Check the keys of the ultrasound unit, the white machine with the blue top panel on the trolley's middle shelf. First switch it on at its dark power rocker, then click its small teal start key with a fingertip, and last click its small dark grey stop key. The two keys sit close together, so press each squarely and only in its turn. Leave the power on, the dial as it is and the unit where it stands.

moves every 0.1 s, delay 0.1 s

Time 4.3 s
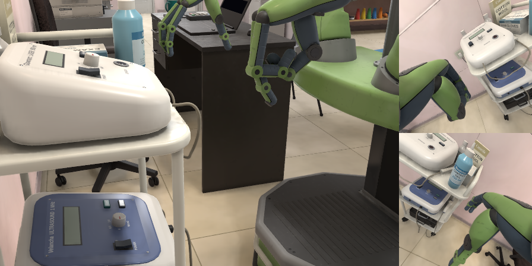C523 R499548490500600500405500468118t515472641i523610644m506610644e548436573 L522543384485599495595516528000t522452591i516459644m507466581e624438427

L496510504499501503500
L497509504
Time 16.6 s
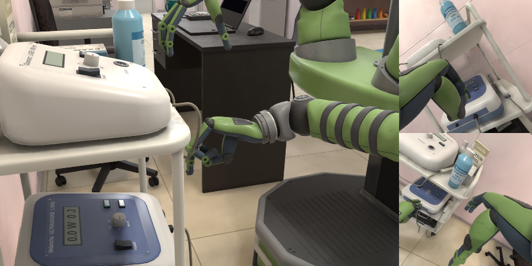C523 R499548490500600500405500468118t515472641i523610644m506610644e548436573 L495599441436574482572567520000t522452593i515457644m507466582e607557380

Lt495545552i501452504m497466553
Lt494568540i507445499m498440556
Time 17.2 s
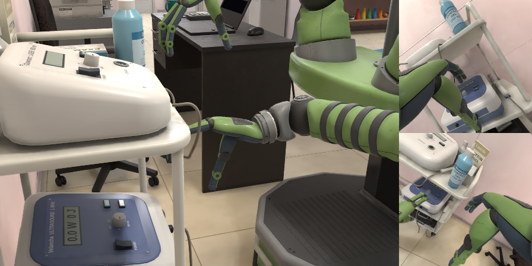C523 R499548490500600500405500468118t515472641i523610644m506610644e548436573 L495599441436574482572567520114t515524642i522392644m505399643e607557380

hold
hold
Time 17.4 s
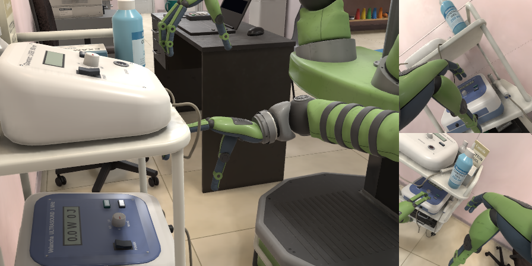C523 R499548490500600500405500468118t515472641i523610644m506610644e548436573 L495599441436574482572567520118t515527641i523390644m506390644e607557380

hold
hold
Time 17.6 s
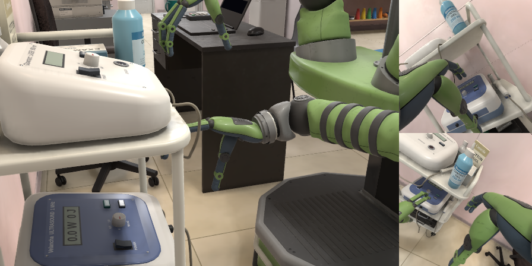C523 R499548490500600500405500468118t515472641i523610644m506610644e548436573 L495599441436574482572567520118t515528641i523390644m506390644e607557380

hold
hold
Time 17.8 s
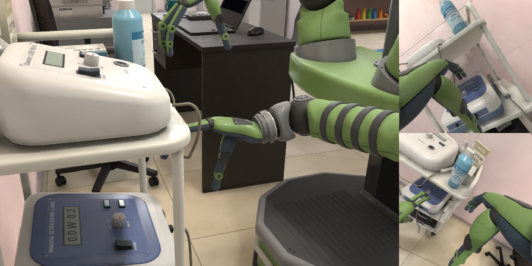C523 R499548490500600500405500468118t515472641i523610644m506610644e548436573 L495599441436574482572567520118t515527641i523390644m506390644e607557380

hold
hold
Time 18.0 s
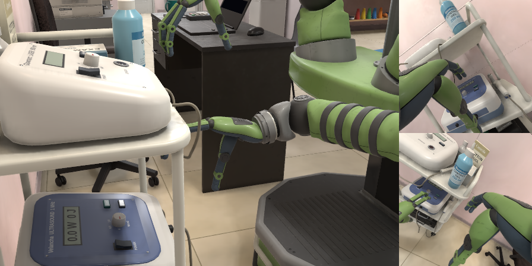C523 R499548490500600500405500468118t515472641i523610644m506610644e548436573 L495599441436574482572567520118t515527641i523390644m506390644e607557380

hold
hold
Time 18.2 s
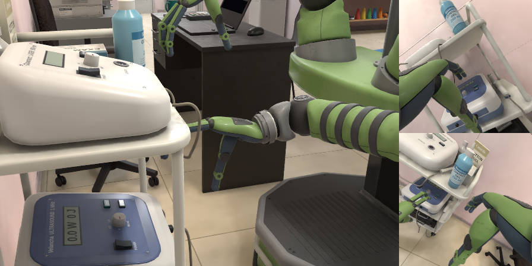C523 R499548490500600500405500468118t515472641i523610644m506610644e548436573 L495599441436574482572567520118t515527641i523390644m506390644e607557380

done
